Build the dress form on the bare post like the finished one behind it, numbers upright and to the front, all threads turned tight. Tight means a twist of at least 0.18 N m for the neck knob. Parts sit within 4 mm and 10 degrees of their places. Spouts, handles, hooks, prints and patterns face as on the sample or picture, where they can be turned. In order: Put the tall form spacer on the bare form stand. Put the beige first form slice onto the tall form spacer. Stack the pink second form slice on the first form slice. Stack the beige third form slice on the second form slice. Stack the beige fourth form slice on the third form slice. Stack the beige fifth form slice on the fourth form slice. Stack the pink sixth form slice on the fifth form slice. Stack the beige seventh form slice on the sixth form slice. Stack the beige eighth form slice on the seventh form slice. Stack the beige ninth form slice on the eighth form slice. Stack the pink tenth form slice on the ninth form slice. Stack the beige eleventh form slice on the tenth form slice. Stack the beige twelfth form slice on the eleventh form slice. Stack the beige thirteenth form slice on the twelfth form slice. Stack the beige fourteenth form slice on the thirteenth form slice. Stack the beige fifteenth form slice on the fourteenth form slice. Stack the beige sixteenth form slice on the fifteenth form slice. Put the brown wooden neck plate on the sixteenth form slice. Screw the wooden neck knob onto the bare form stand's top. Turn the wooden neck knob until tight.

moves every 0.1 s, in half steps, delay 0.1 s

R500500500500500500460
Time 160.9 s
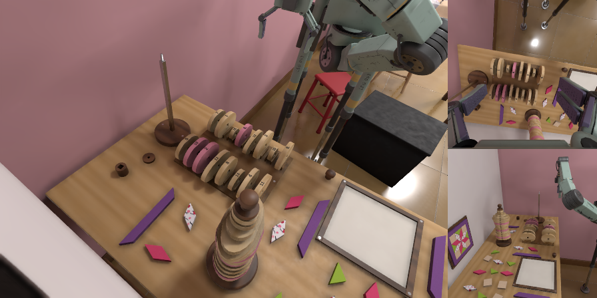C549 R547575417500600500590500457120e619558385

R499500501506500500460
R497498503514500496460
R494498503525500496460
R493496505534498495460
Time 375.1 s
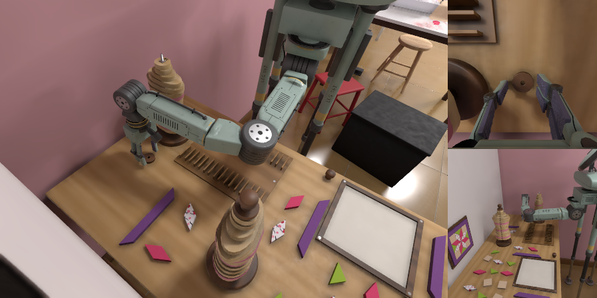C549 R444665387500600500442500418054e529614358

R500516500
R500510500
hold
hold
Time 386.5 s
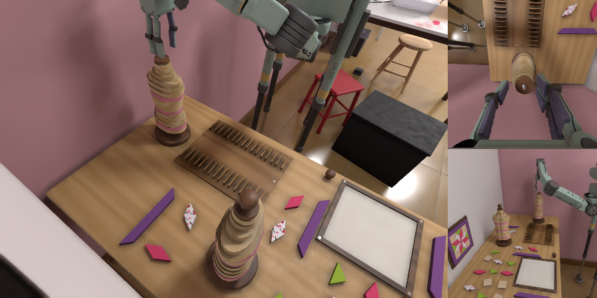C549 R466582417500600500447500415052e544559398

R598526469501472499500e601512460
R606534465501468499500e612516462
R613542464501462499500e621520468
R618546462501458499500e627524476
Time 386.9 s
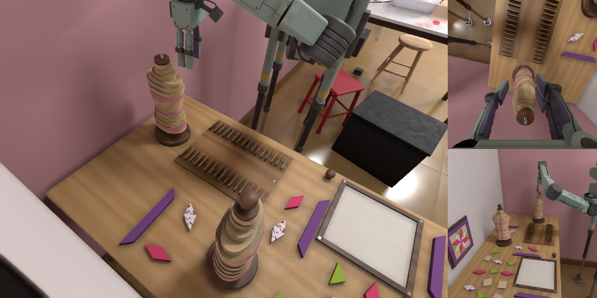C549 R486587411499600500465500406052e564560390

R616550464501456499500e627528485
R618554462500452497500e631532494
R616556464501450499500e629532506
R613556464501450499500e628534516
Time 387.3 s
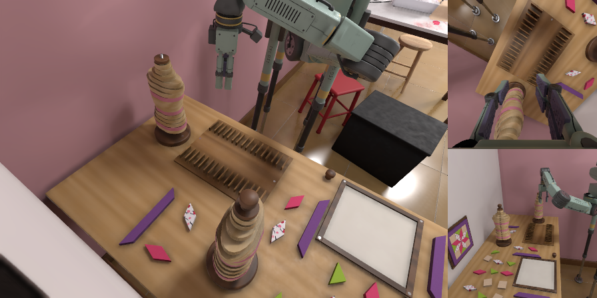C549 R510597403500600500497500400052e590566387

R616558464501448499500e639510539
R613556464501448499500e632500555
R613558464500446497500e626510561
R612560465500446500500e614532560
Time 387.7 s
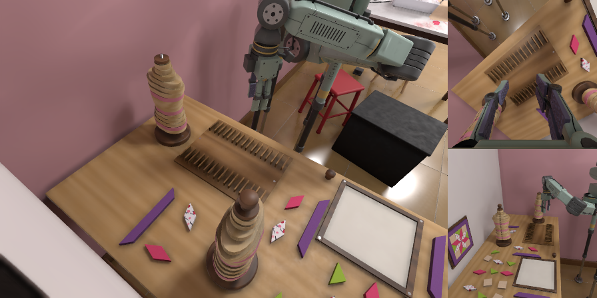C549 R533609396500600500533500406052e618569394

R611562464500448500500e605540563
R613560464500448500500e598540570
R612560462500450497500e589540572
R611562464500450497500e582540577
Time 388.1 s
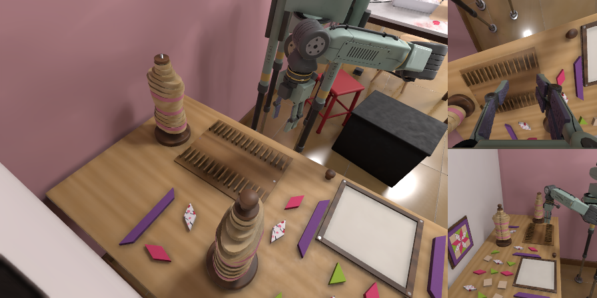C549 R556622389499600500565501424052e641577407

R612564465500454497500e572540578
R612564465499458499500e562538580
R606562465499462499500
R605564464499464499500
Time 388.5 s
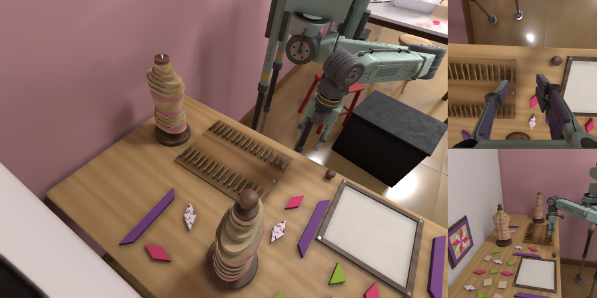C549 R579635382500600500586500449052e656586423

R598560469500468500500
R587556472500474500500e526530552
R571548476499480499500
R556542481500484497500
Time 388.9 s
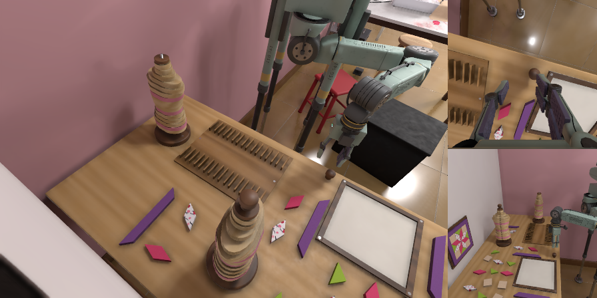C549 R598647375499600500595501468052e663594436

R532530489
R510518495499498499500
R500508500
hold
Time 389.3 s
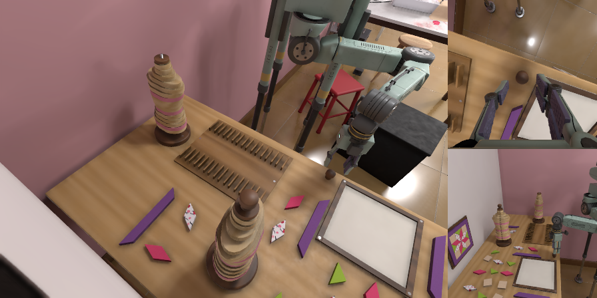C549 R604653373500600500596500473052e665598440

R500500500
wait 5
R500510497500500500494
R500520497500500500490
R499534499
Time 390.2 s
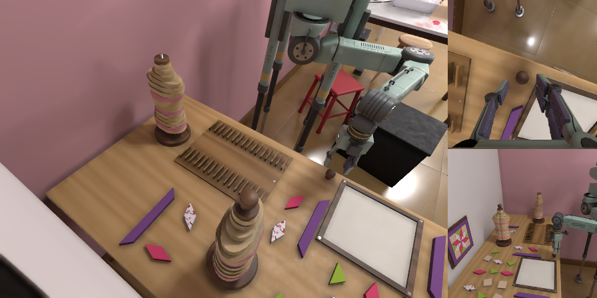C549 R604653373500600500596500473050e665598440

R500540500
R500542500e499514499
R500538500
R500528500
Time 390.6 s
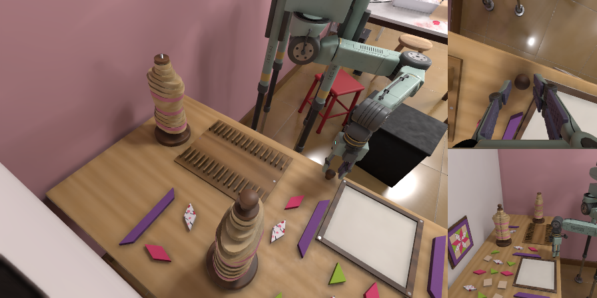C549 R604661373500600500596500473042e665602440

R500516500
hold
hold
R500500500
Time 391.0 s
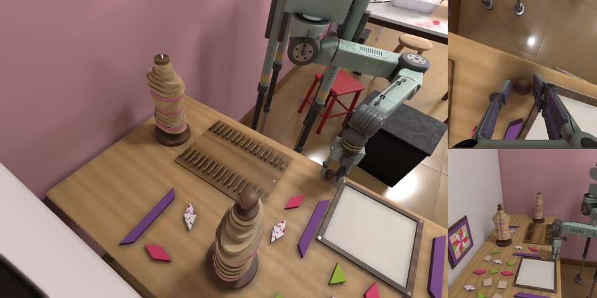C549 R604665373500600500596500473042e665603440

R500500500500500500480
hold
hold
hold
hold
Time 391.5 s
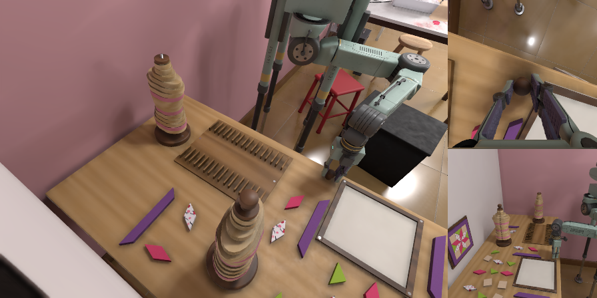C549 R604665373500600500596500473031e665604440

hold
hold
hold
R500500500500500500490
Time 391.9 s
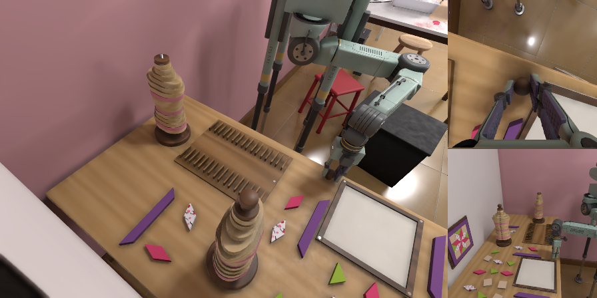C549 R604665373500600500596500473030e665604440

hold
hold
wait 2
R500492500
R500482500
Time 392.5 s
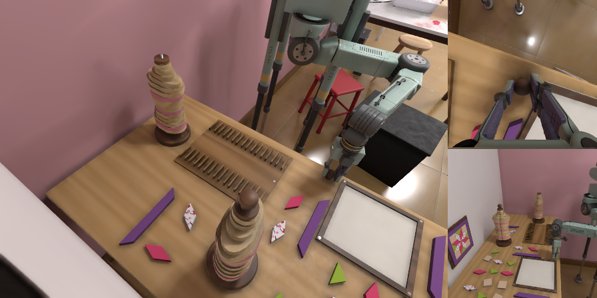C549 R604665373500600500596500473029e665604440

R500466500
R496454502
R479442508500496500500
R457436514500492500500e491462478
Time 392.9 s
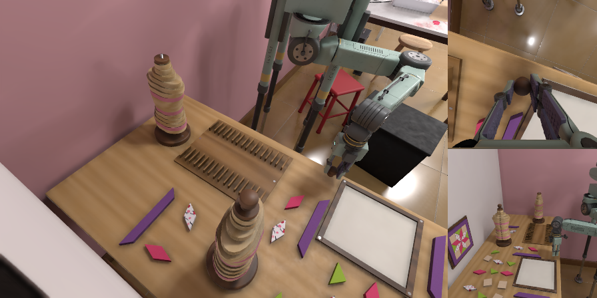C549 R604659373500600500596500473029e665601440

R436430522500488500500e483454465
R422428525501484501500e476454453
R406426530501480501500e468452443
R399426532501478501500e460442438
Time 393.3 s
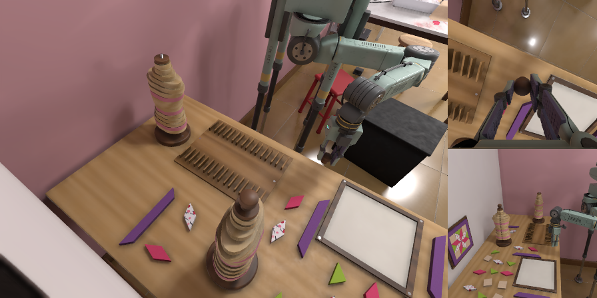C549 R592645377500600499598500481029e662592433

R394428535500476500500e450436434
R394430535501474501500e446438435
R394434535501472501500e437434438
R391434535501470501500e429428441
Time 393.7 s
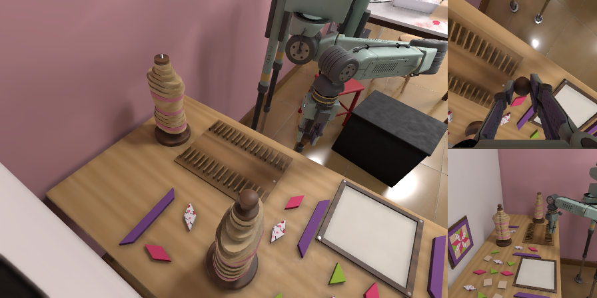C549 R571630384501600500600499498029e653580420

R388436535501468501500
R388438535500466503500e413452438
R387438536500464503500e404470432
R387438536499464501500e396478433
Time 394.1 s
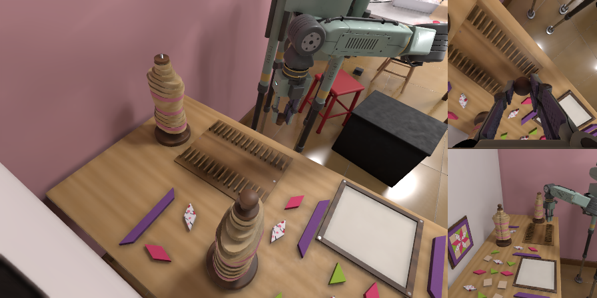C549 R549617391501600500598499520029e636566408

R387440536500464500500e388480439
R387442536501464501500e382476450
R388444535501466501500e380478459
R387442536499466501500e377472473
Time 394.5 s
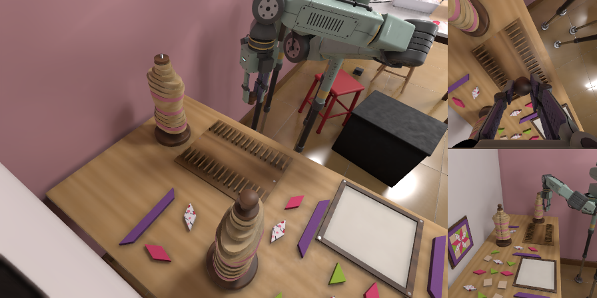C549 R525604399501600500590499544029e613561396

R385444538499466501500e373478480
R385446538499468501500e378468498
R387448536499470501500e380468508
R387448536499472501500e376478513
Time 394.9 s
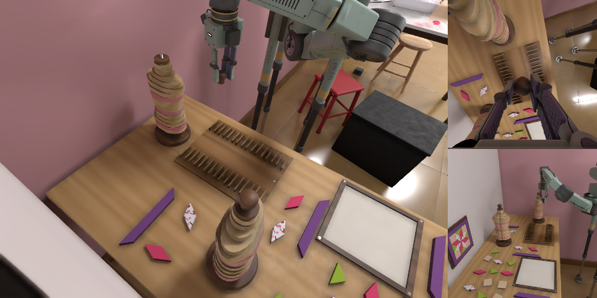C549 R502593406501600500577499564029e587555392

R385452538500474503500
R387456536500476503500
R396462532499480501500
R405468529499482501500
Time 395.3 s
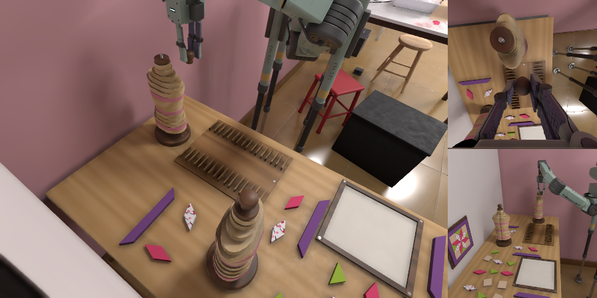C549 R479583414501600501564499577029e562550396

R420482524499486501500
R440494518499490501500
R466504510
R487510502
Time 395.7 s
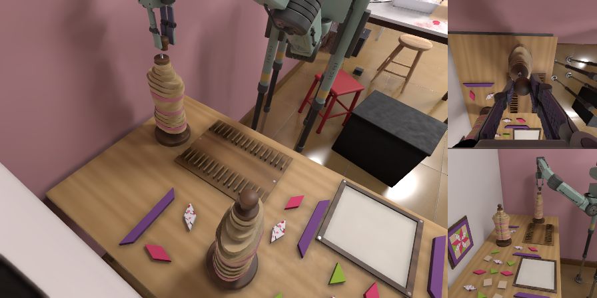C549 R462578420501600500555499583029e545548404

R500510497
hold
hold
hold
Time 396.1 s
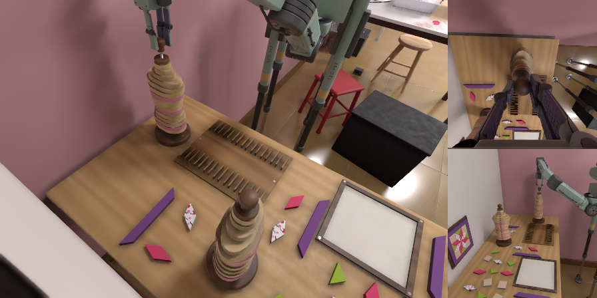C549 R460580420500600500555500584029e544549404

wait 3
R500504497
R501508496500498500500
R501512496
R500512500
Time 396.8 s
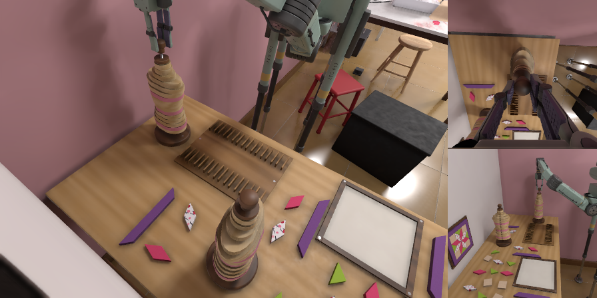C549 R461581419500600500554500584029e544549404

R500512500
R500510500
R500512500
R500510500
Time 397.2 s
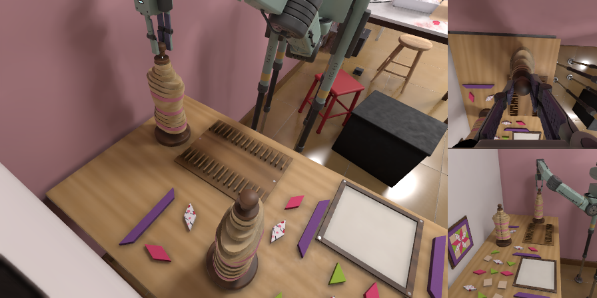C549 R461583419500600500554500584029e545550403

hold
hold
R499504501500546500500
R499504501500590500500
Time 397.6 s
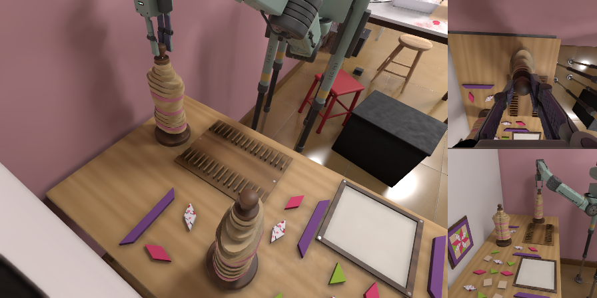C549 R461583419500600500555500583029e545550403

R499504501500616500500e488532486
R499504501500614500500
R500504503500616500500
R501504501500616500500e488528489
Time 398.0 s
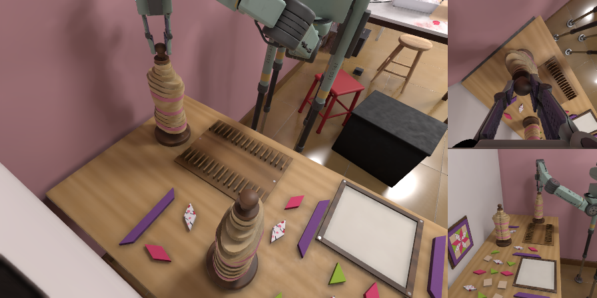C549 R460583419500600500598500520029e542556400

R501504501501616499500
R501504501501618499500e488526492
R501504501501616499500
R501504501501616499500e493516496
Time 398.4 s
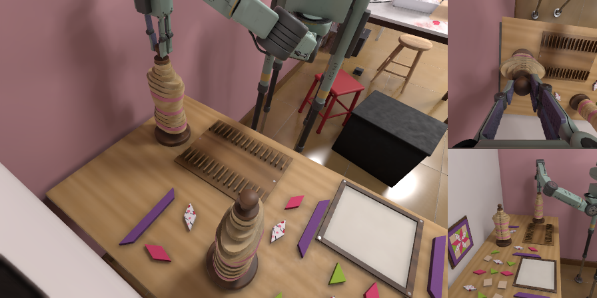C549 R460583419500600500582500443029e539561399

R501504501501614499500e499506499
R503504500500616500500e501502499
R503504500500616500500e501502499
R503504500501616499500e501502499
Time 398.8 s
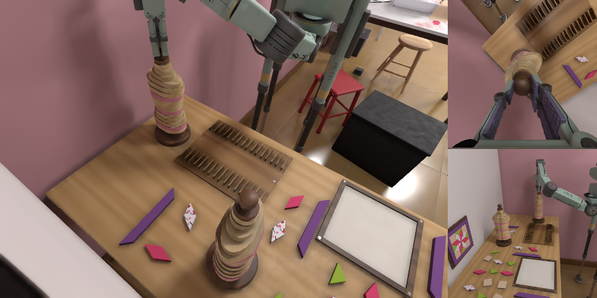C549 R460583419499600500515500401029e538563398

R503504500500616497500e501502499
R503504500499614499500e501502499
R503504500500616500500e501502499
R503504497500616500500e501500499
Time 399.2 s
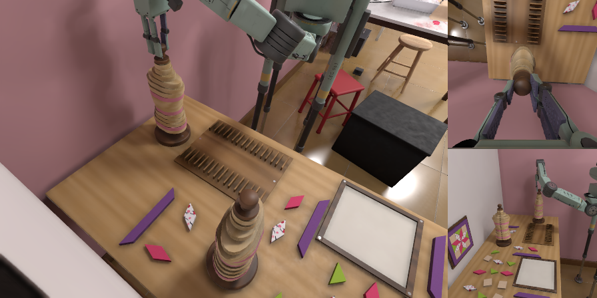C549 R460583419500600500439500420029e538563398

R503504497499618499500e501500499
R503504497499618499500e501500499
R501504499500614500500e501500499
R500502497500616500500e501500499
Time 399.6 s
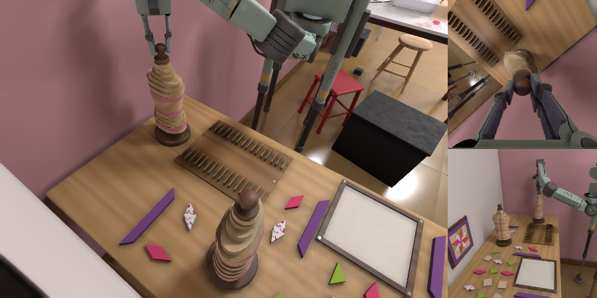C549 R460583420500600500401500490029e538563398

R500502497500614500500e500500500
R500502497500616500500e500500500
R500502497500618500500e500500500
R500502497500616500500e501500499
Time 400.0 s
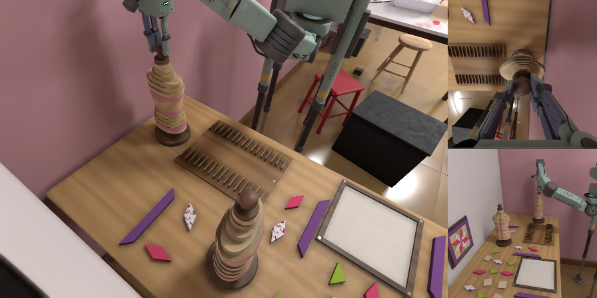C549 R461583419500600500424500565029e538563398

R499502499500614500500e500500500
R499502499500608500500e500500500
R499502499500570500500
R499500499500530500500
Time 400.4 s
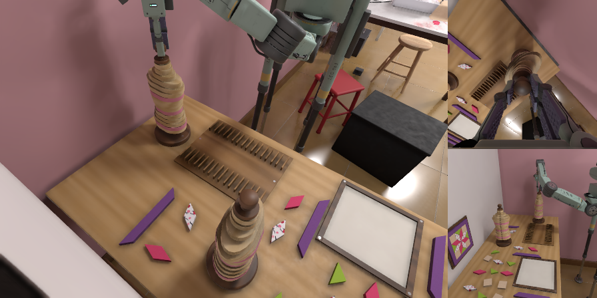C549 R461584419500600500490500599029e538563398

hold
hold
R500500500500498500510
R500500500500498500509
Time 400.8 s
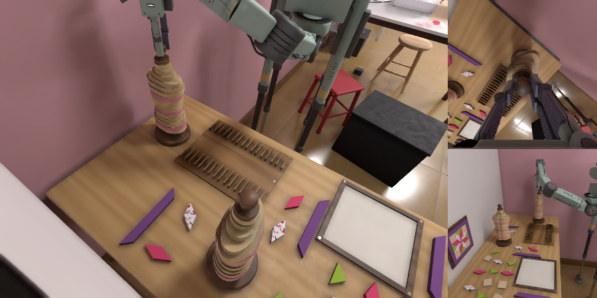C549 R461584419500600500496500600029e538563398

hold
hold
R500500500500492500500
R500500500500454500500e506488503
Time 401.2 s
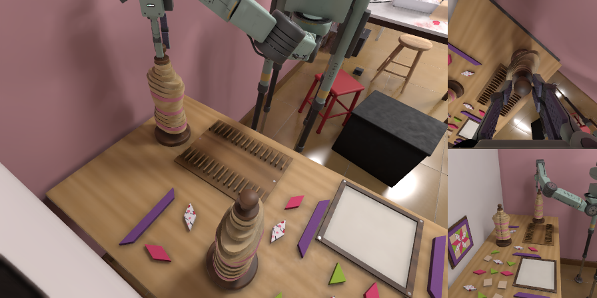C549 R461584419500600500495500600039e538563398

R500500500500412500500
R500500500500386500500e513474507
R500502500500382500500
R500500500500380500500e516470509
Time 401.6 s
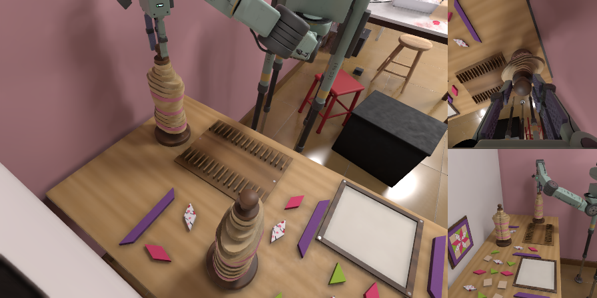C549 R461584419500600500438500578039e540560399

R500500500500384500500
R500498500500382500500e515468511
R500500500500382500500e507482507
R500500500500382500500
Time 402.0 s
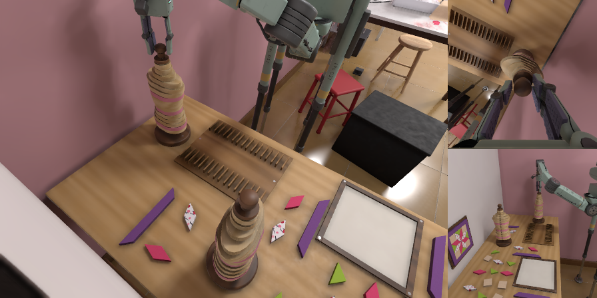C549 R461584419500600500400500506038e543555401

R500500500500384500500e499504499
R500498500500382500500
R500500500500382500500e500498500
R500500500499382499500e499500501
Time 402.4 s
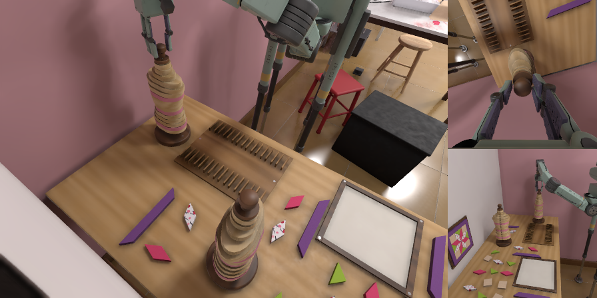C549 R461584419500600500427500431038e543554401

R500500500500380500500
R499502501500382500500e499504499
R500500500500382500500
R500500500500380500500e497508497
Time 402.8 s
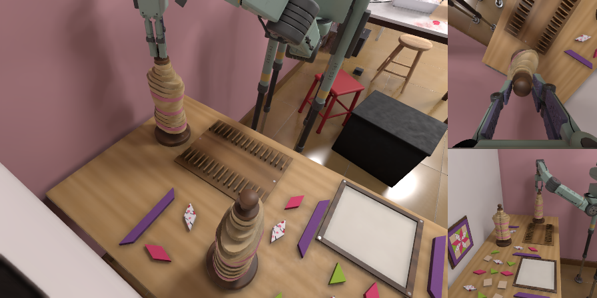C549 R461584419500600500502500400039e544553401

R500500500500382500500
R500500500500382500500e499504499
R500500500500380500500
R500500500500380500500e497504497
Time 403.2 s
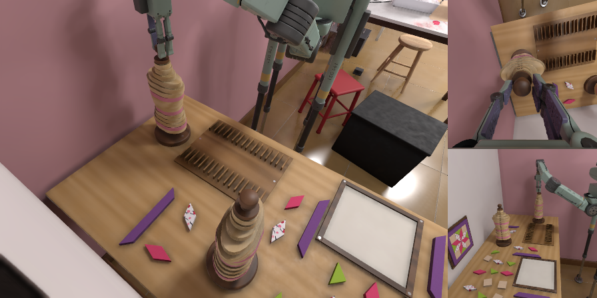C549 R461584419500600500576500435038e543553401

R500500500500382500500
R500500500500382500500e497506497
R500500500500384500500
R500500500500384500500e500500500
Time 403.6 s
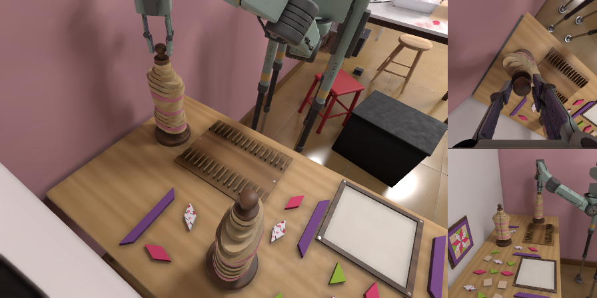C549 R461584419500600500599500514039e543553401

R500500500500390500500e500500500
R500500500500430500500
R500500500500472500500
hold
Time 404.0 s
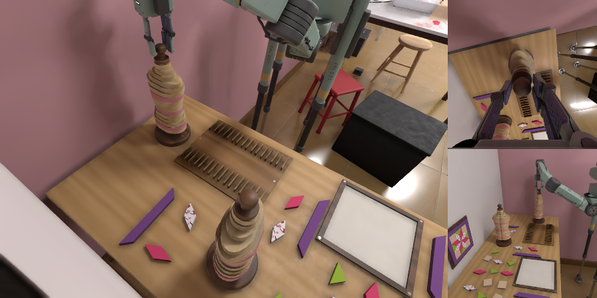C549 R460584419500600500573500569039e543554401

R500500500500500500479
hold
hold
hold
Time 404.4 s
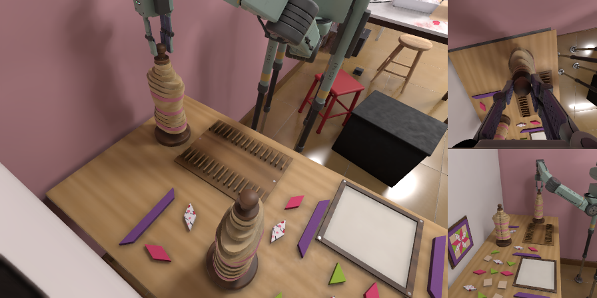C549 R460584419500600500572500569031e543553401

hold
hold
R500500500500508500500
R500500500500546500500
